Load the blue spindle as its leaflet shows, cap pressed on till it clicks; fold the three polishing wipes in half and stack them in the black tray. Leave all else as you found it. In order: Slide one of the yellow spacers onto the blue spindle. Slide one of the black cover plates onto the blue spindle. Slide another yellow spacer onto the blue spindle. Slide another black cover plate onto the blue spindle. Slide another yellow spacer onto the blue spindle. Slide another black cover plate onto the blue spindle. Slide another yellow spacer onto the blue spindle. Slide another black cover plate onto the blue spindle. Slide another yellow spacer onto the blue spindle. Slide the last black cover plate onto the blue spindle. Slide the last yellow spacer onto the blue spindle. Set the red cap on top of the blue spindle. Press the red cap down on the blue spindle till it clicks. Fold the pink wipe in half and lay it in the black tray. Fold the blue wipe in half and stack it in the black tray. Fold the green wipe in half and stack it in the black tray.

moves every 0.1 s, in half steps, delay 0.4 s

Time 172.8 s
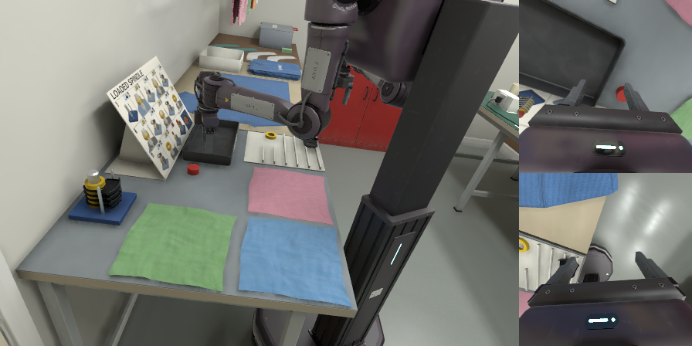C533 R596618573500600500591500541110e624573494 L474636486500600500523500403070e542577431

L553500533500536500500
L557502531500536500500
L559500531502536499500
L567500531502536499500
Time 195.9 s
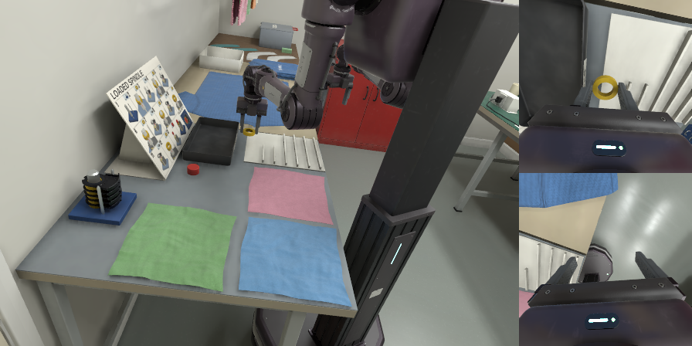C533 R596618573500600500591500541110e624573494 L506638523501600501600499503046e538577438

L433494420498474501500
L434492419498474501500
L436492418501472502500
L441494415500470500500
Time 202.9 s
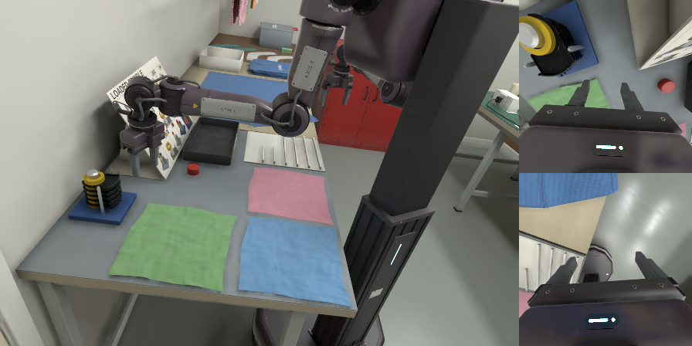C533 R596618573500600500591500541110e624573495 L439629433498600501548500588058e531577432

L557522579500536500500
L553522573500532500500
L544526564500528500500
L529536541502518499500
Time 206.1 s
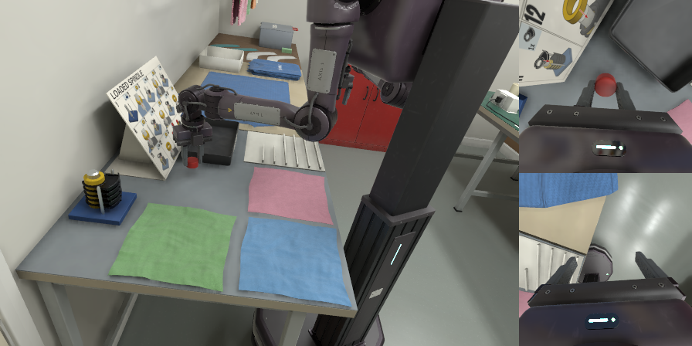C533 R596618573500600500591500541110e624573494 L463641467500600500586500550038e546577429

L448472421501466504500
L451470425501466504500
L451468429502466503500
L452468431502466503500
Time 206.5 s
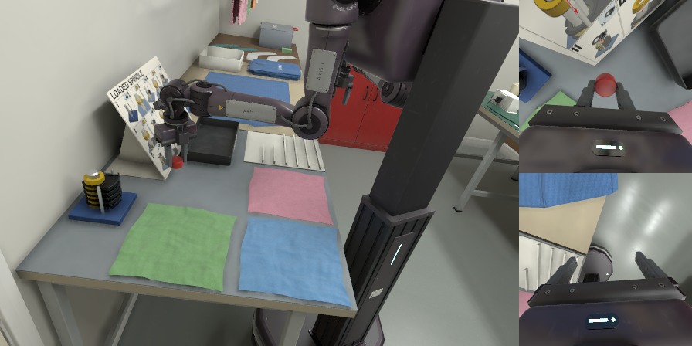C533 R596618573500600500591500541110e624573494 L452634451499600503574499567038e542577433

L454470432501466504500
L452470434501466504500
L450470437501466504500
L443476452500468500500
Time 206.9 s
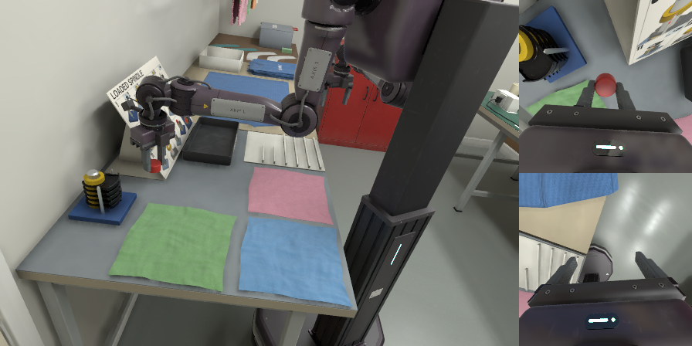C533 R596618573500600500591500541110e624573494 L441628435495600504554499584038e534577434

L437482467498470494500
L436486482497474492500
L441490493499480491500
L456492497499486491500
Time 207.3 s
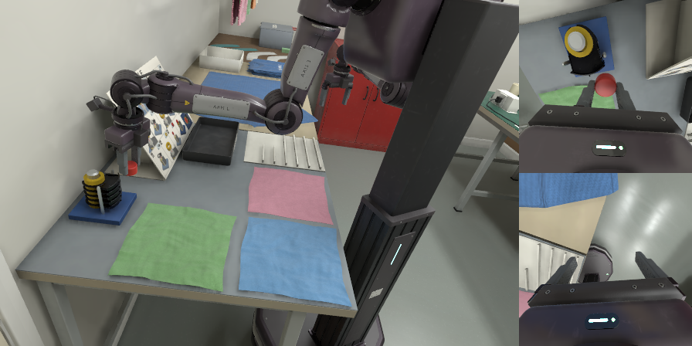C533 R596618573500600500591500541110e624573495 L429622420492600503529499596038e523575432

L470492497499490496500
L486496498
L499496498500498500500
hold
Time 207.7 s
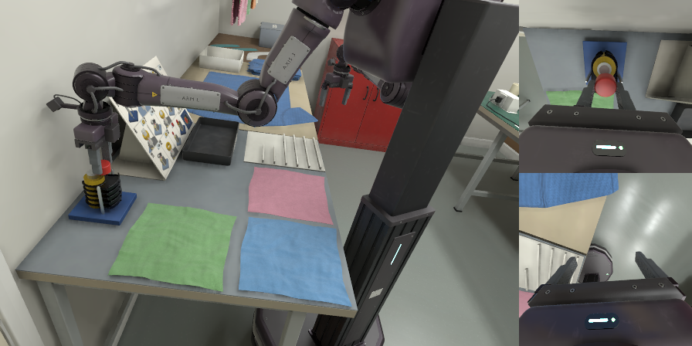C533 R596618573500600500591500541110e624573495 L415619416498600501510500600038e506569428

hold
L503504500
L503508500
L503510500
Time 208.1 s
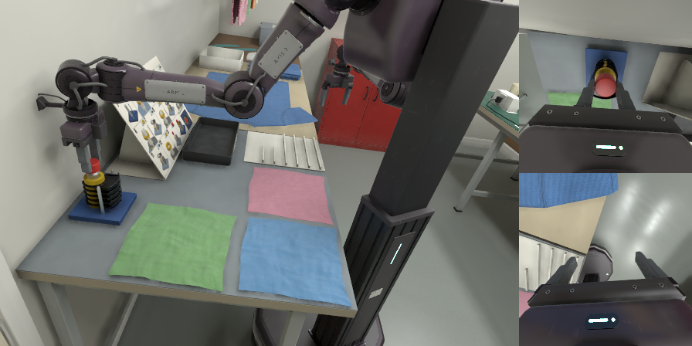C533 R596618573500600500591500541110e624573495 L410619415500600500505500600038e500566427

L502510499
L502508499
L502506499
L504510499
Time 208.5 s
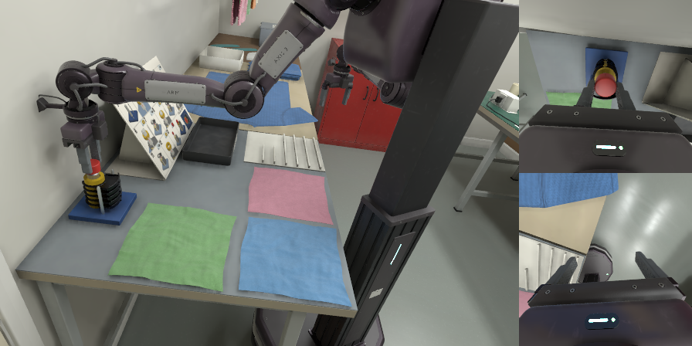C533 R596618573500600500591500541110e624573495 L410620415500600500505500600038e500566427

L503512500
L502508499
L502510499
hold
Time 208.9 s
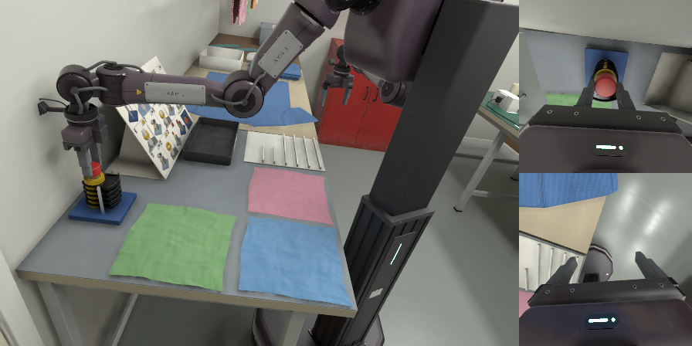C533 R596618573500600500591500541110e624573495 L410622415500600500505500600038e499565427

hold
hold
L503514500
L503516500
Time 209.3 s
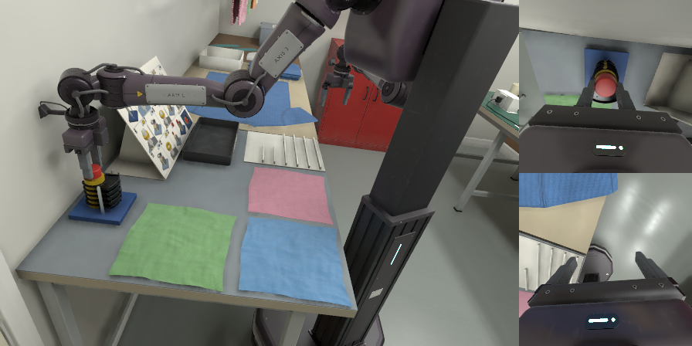C533 R596618573500600500591500541110e624573495 L410623415500600500505500600038e499565428

L503518500
L503520500
L503522500
L503520500
hold
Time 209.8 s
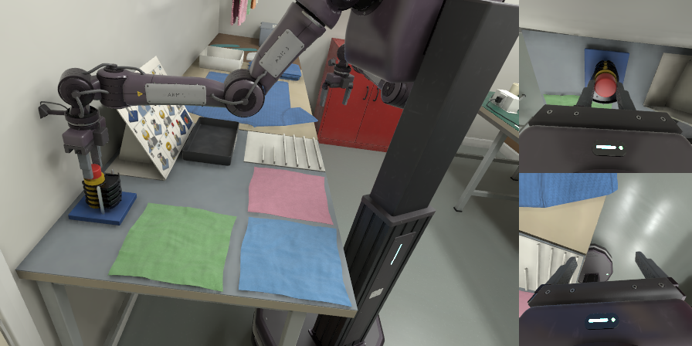C533 R596618573500600500591500541110e624573495 L410623415500600500505500600038e499565428

L504516499
hold
hold
L504510499
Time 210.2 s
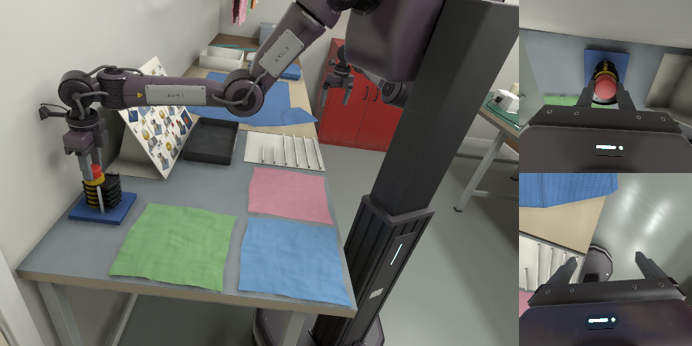C533 R596618573500600500591500541110e624573495 L410625415500600500505500600039e499565428

L504506499
L503502500
L503498500500502500512
hold
L504498499500500500500
hold
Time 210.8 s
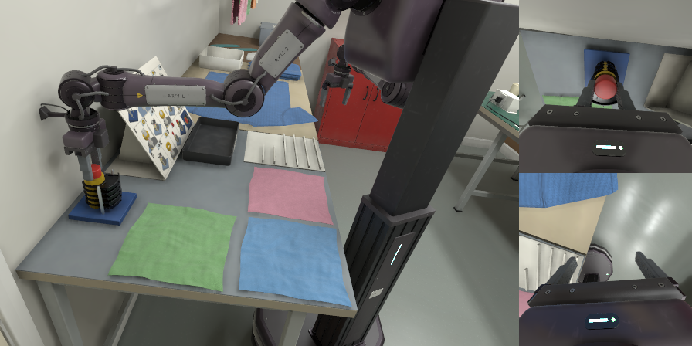C533 R596618573500600500591500541110e624573495 L410624415500600500505500600038e499565428

L503498500
hold
hold
L503488498
